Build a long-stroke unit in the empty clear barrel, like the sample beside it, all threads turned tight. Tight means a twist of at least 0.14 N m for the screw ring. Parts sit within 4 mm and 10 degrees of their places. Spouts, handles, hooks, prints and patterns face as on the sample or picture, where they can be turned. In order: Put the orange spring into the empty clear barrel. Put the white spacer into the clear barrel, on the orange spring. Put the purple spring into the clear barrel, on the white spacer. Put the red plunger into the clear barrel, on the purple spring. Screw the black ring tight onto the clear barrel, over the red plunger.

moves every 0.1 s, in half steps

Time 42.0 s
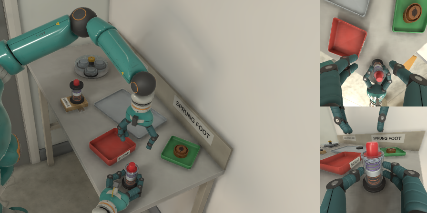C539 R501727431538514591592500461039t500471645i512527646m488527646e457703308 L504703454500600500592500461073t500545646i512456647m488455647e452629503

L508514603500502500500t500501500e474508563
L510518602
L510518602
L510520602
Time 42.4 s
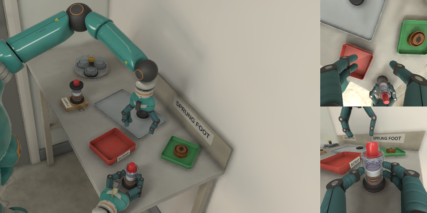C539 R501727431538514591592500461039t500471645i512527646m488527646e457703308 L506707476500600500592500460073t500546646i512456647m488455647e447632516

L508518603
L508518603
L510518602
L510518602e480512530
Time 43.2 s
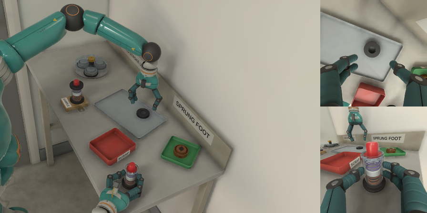C539 R501727431538514591592500461039t500471645i512527646m488527646e457703308 L509716518500600499591500459073t500546646i512456647m488455647e438640531

L502528530
L503524510
L502516503
L500510500
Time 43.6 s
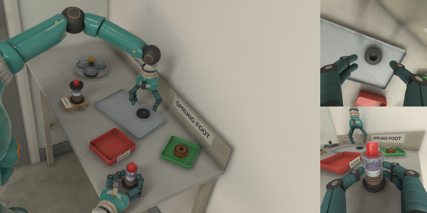C539 R501727431538514591592500461039t500471645i512527646m488527646e457703308 L509720520500600500591500459073t500546646i512456647m488455647e438643532

hold
L499502498
hold
hold
L500514500t500496500i500504500m500504500
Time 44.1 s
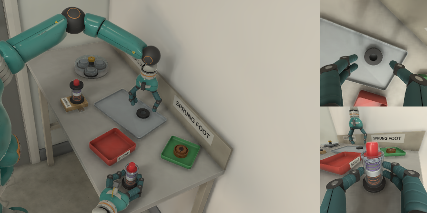C539 R501727431538514591592500461039t500471645i512527646m488527646e457703308 L509721520500600500591500459073t500546646i512456647m488455647e438643532

L500530500t500495500m500505500
L499536498i500504500m500505500
L500534497t500495500i500505500m500505500
L502526499t500495500i500505500m500505500
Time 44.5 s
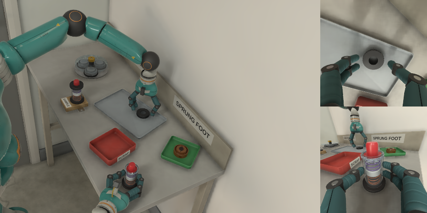C539 R501727431538514591592500461039t500471645i512527646m488527646e457703308 L509728520500600500591500459064t500541646i512460647m488460647e439646532

L500514500t500495500i500505500m500505500
L500506500t500495500i500505500m500505500
Lt500495500i500505500m500505500
Lt500495500i500506500m500505500
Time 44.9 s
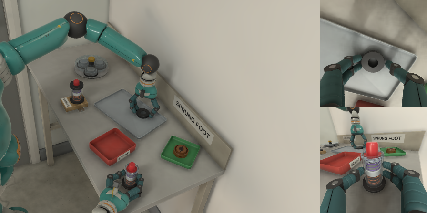C539 R501727431538514591592500461039t500471645i512527646m488527646e457703308 L509730520500600500591500459052t500535646i512466647m488466647e440647532

Lt500495500i500506500m500505500
Lt500499500i500502500m500505500
Lt500498499i500502499m500501499
Lt500493498i500505498m500504499
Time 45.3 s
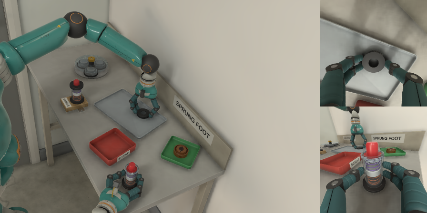C539 R501727431538514591592500461039t500471645i512527646m488527646e457703308 L509730520500600500591500459048t500534646i512468647m488469647e440647532

Lt500487497i500509498m500507498
Lt500485496i500511497m500510498
Lt500486497i500511498
L500496500m500510498
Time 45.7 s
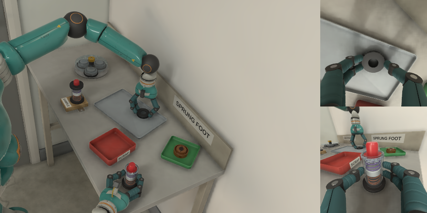C539 R501727431538514591592500461039t500471645i512527646m488527646e457703308 L509730520500600500591500459045t500531645i512469646m488469646e440647532

L500478500
L498456494
L497438472
L495432446e498460487
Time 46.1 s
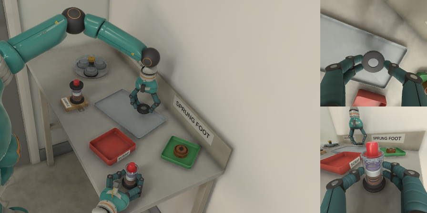C539 R501727431538514591592500461039t500471645i512527646m488527646e457703308 L509719516501600500591499459045t500531645i512469646m488469646e438644532

L492446421e510460476
L490466405501498502500
L490476398
L492476397
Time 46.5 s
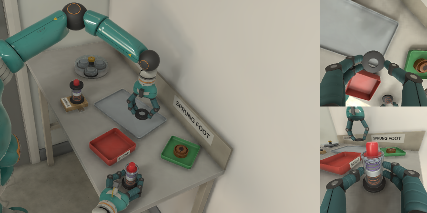C539 R501727431538514591592500461039t500471645i512527646m488527646e457703308 L507712495500600500592500460045t500531645i512469646m488469646e441637526

L491478395
L489478397
L490478398
L490478398e525480447
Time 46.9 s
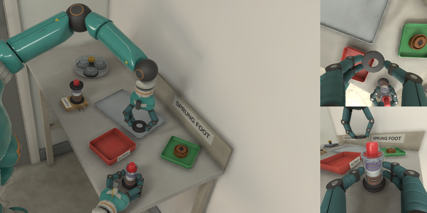C539 R501727431538514591592500461039t500471645i512527646m488527646e457703308 L505707473500600500592500460045t500531645i512469646m488469646e446633518

L491478400e524476441
L492478397
L492480397
L490484398
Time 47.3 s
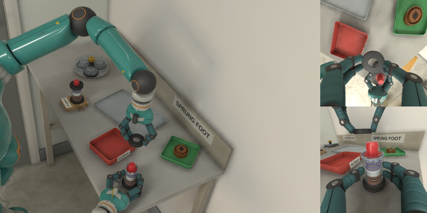C539 R501727431538514591592500461039t500471645i512527646m488527646e457703308 L503702451500600500592501460045t500531645i512469646m488469646e452629504

L491492403499498498500
L491498410
L493506433
L495510456
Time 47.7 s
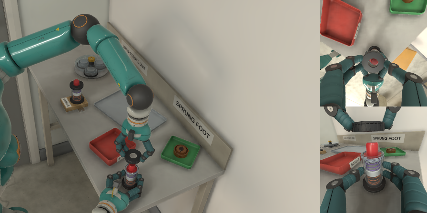C539 R501727431538514591592500461039t500471645i512527646m488527646e457703308 L502702434500600500592500461045t500531645i512469646m488469646e456629491

L499514478
L499512491
L500510500
L500506500
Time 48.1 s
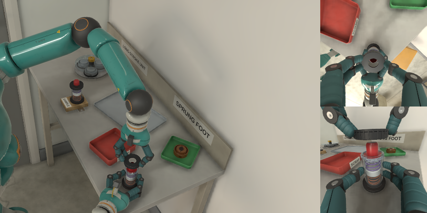C539 R501727431538514591592500461039t500471645i512527646m488527646e457703308 L502705432500600500592500461045t500531645i512469646m488469646e457630489

hold
hold
hold
L500504500
L500508500
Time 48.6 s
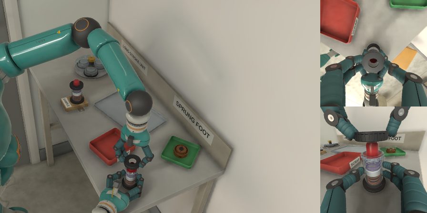C539 R501727431538514591592500461039t500471645i512527646m488527646e457703308 L502705432500600500592500461045t500531645i512469646m488469646e457630489

L500516500
L499520498e502502493
L500520500
L500518500
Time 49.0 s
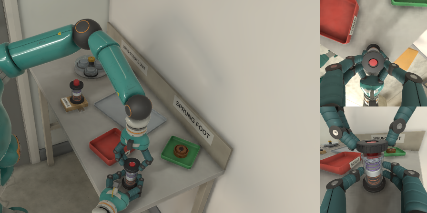C539 R501727431538514591592500461039t500471645i512527646m488527646e457703308 L502709431500600500592500461045t500531645i512469646m488469646e458631488

L500516500
L500512500
L500510500
L500508500
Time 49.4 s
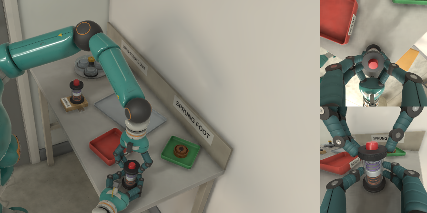C539 R501727431538514591592500461039t500471645i512527646m488527646e457703308 L502712431500600500592500461045t500531645i512469646m488470646e458633488

L500506500
hold
hold
L500502500500526500500
L499502498500554500500
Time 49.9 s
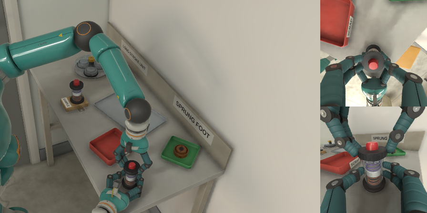C539 R501727431538514591592500461039t500471645i512527646m488527646e457703308 L502712431500600500586500450045t500531645i512469646m488470646e458633489

L499504498501578502500
L499504498501594502500
L500504497500602500500
L500504500500604500500e506518505
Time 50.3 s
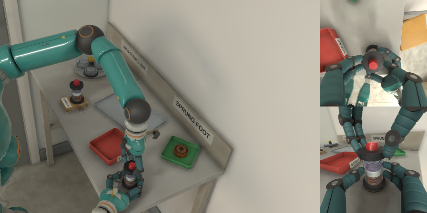C539 R501727431539514591592500461039t500471645i512527646m488528646e457703308 L502712431500600500535500406045t500531645i512468647m488469646e460637490

L499504498500604503500
L499502498500604503500
L500504497500604500500e504514505
L500504500500604500500
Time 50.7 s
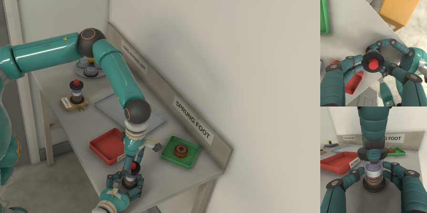C539 R501727431539514591592500461039t500471645i512527646m488528646e457703308 L502712431500600500460501408045t500531645i512468647m488469646e460640492

L499504498498604501500
L502504499498604501500
L502504499500604500500
L499504498500604500500e502510503
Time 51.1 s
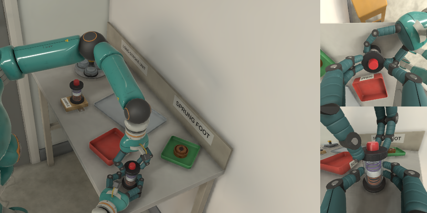C539 R501727431539514591592500461039t500472645i512527646m488528646e457703308 L501712432501600500408501461045t500531645i512469647m488469646e461644493

L499504498500604503500
L502504499500604503500
L502504499498604501500
L499504498500602500500
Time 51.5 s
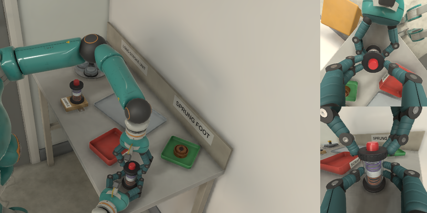C539 R501727431539514591592500461039t500472645i512527646m488528646e457703308 L501712432500600500406500535045t500531645i512469647m488470646e462647494

L499504498500586500500
L500504497498568501500e502504499
L500504497498540501500
hold
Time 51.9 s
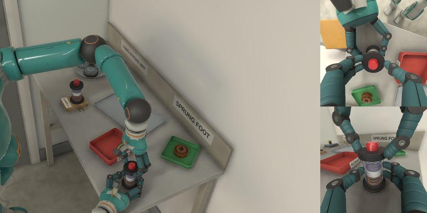C539 R500727431538514591592500461039t500472645i512527646m488528646e457703308 L502712432500600500428500570045t500531645i512469647m488470646e462648494

hold
Lt500490498i500508499m500507499
Lt500497500i500503500m500502500
Lt500501500i500499500m500499500
Lt500502500i500498500m500498500
Lt500502500i500496500m500496500
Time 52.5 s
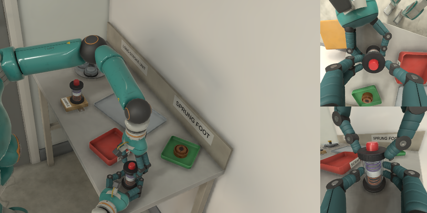C539 R500727431538514591592500461039t500472645i512527646m488528646e457703308 L502713432500600500428500570050t500535646i512468647m488468646e462648494

Lt500503500i500495500m500495500
Lt500505500i500495500m500494500
Lt500505500i500496500
Lt500503500
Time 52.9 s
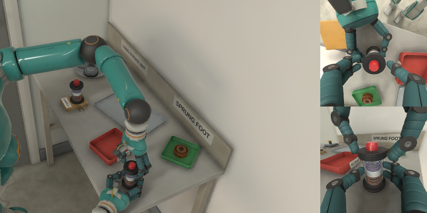C539 R501727431538514591592500461039t500472645i512527646m488528646e457703308 L501713431500600500428500570060t500540646i512463647m488462646e462648494

Lt500501500
L500500500500496500500
L500500500500474500500t500499500
L500500500500446500500
L500500500502420499500
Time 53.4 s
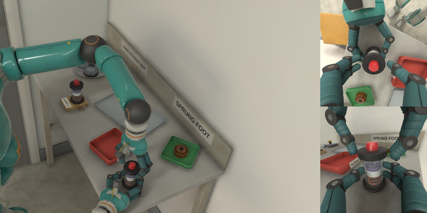C539 R501727431538514591592500461039t500472645i512527646m488528646e457703308 L501713431500600500416500554060t500539646i512462647m488462646e462648494

L500502500502404499500
L500504500500398500500e498486497
L500504500500394500500
L500502500499394498500
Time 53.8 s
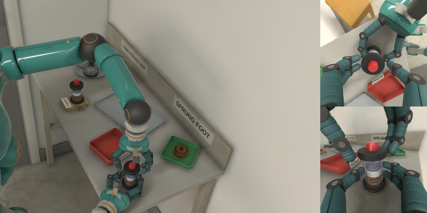C539 R501727431538514591592500461039t500472645i512527646m488528646e457703308 L502713431500600500402500483060t500539646i512462647m488462646e461645493

L500502500499394498500
L500502500500396500500
L500500500500396500500e495480494
L500500500502394499500
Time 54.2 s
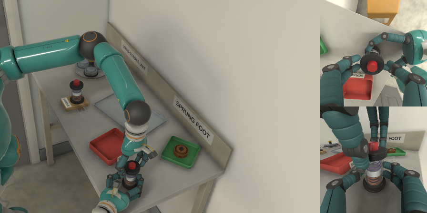C539 R501727431538514591592500461039t500472645i512527646m488528646e457703308 L502714431500600500442500418060t500539646i512462647m488462646e461642492

L500500500502394499500
L500500500500394500500
L500500500499396498500
L502500499499396498500e496480491
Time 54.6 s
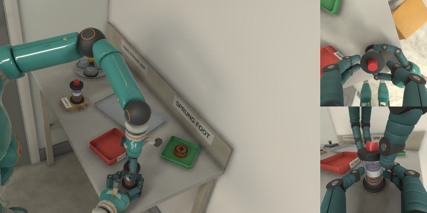C539 R501727431538514591592500461039t500472645i512527646m488528646e457703308 L502714431500600500517500401060t500539646i512462647m488462646e460639491

L501500502500394500500
L500500500500394500500
L500500500502394499500
L500500500502396499500e493478488
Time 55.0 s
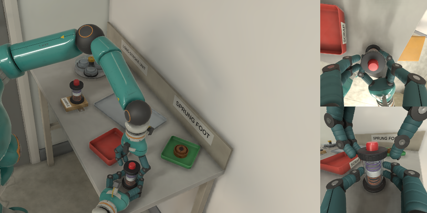C539 R501727431538514591592500461039t500472645i512527646m488528646e457703308 L502714431500600500582500443060t500539646i512462647m488462646e459635489

L500500500500396500500
L501500502499394498500
L501500502500394500500
L500500500500394500500e491476484
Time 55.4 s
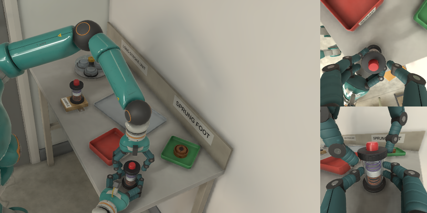C539 R501727431538514591592500461039t500472645i512527646m488528646e457703308 L502714431500600500598500518060t500539646i512462647m488462646e458631487

L500498500502398499500
L498498501502412499500
L500500500500432500500
L500500500499462498500
